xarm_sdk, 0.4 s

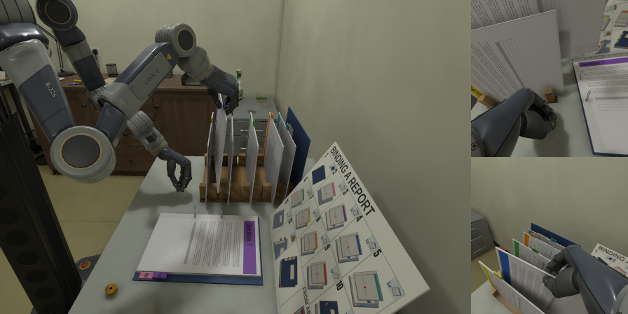R 519 -120 320, 4 42 -90, 100 -8 0, 0, tips 16 42 123, 20 56 124, 5 54 124, -13 52 121, -28 54 109. L 381 -105 50, -7 -39 -92, -99 -6 10, 0, tips 15 -42 124, 22 -51 126, 4 -49 125, -12 -51 122, -28 -53 109. Base. Camera 339 -854 561, 26 84 -48, 96 -29 1
right.set_servo_cartesian([519.0, -120.2, 320.5, 179.8, -25.2, 85.7])
right.set_gripper_position(0)
right.move_thumb(15.7, 42.3, 122.5)
right.move_index(20.2, 55.8, 124.5)
right.move_middle(4.6, 54.2, 124.4)
right.move_ring(-12.9, 52.4, 120.8)
right.move_little(-27.6, 53.9, 109.1)
left.set_servo_cartesian([380.8, -104.9, 49.6, 173.8, -22.6, -84.2])
left.set_gripper_position(0)
left.move_thumb(14.7, -41.6, 123.6)
left.move_index(21.5, -51.3, 125.5)
left.move_middle(3.8, -49.3, 125.0)
left.move_ring(-12.3, -50.9, 121.8)
left.move_little(-27.8, -52.7, 109.3)
base.move(0.0, 0.0, 0.0)

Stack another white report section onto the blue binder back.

right.set_servo_cartesian([493.7, -216.7, 329.3, 180.0, -25.1, 85.6])
right.move_thumb(17.5, 63.0, 112.7)
right.move_index(20.3, 42.8, 119.5)
right.move_middle(4.8, 48.4, 121.6)
right.move_ring(-11.9, 50.4, 120.9)
right.move_little(-27.6, 53.3, 109.1)
left.set_servo_cartesian([381.0, -104.8, 49.7, 173.8, -22.6, -84.2])
left.set_gripper_position(3)
left.move_thumb(15.4, -44.4, 123.2)
left.move_index(21.3, -49.1, 124.7)
left.move_middle(3.8, -48.8, 124.8)
left.move_ring(-12.3, -50.8, 121.8)
left.move_little(-27.7, -52.7, 109.3)
